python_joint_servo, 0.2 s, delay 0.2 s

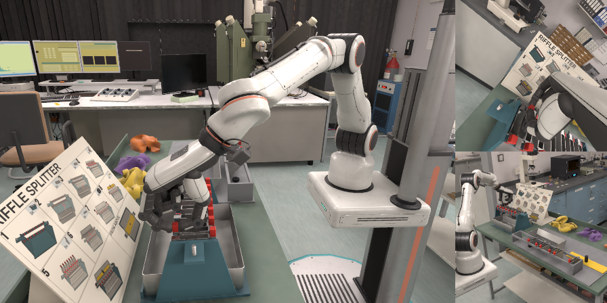R joints -45 31 76 -50 58 44, 640 458 148, 2 -2 -100, 100 4 2, 0, tips 25 51 154, 26 79 157, 9 64 89, -14 61 79, -31 59 72. Torso joints 436. Base. Camera 555 970 509, -4 -94 -35, -100 4 1
arm.servo_j([-0.777, 0.542, 1.321, -0.867, 1.005, 0.762])
arm.gripper.move(0.000)
arm.move_thumb(0.025, 0.051, 0.154)
arm.move_index(0.026, 0.079, 0.157)
arm.move_middle(0.009, 0.064, 0.089)
arm.move_ring(-0.014, 0.061, 0.079)
arm.move_little(-0.031, 0.059, 0.072)
torso.move(0.436)
base.move(0.000, 0.000, 0.000)

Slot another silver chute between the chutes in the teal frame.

arm.servo_j([-0.777, 0.545, 1.331, -0.868, 0.991, 0.774])
arm.move_thumb(0.026, 0.057, 0.151)
arm.move_index(0.027, 0.073, 0.154)
arm.move_ring(-0.015, 0.060, 0.080)
arm.move_little(-0.030, 0.059, 0.073)
